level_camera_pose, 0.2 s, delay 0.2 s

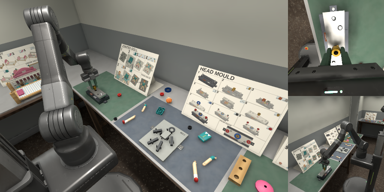R -431 596 949, 0 100 0, 73 0 69, 25. Base. Camera 687, -7 60 79, 99 11 0
R392649487500600500573500569025 B500500500

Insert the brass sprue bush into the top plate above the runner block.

R393649487500600500573500569000
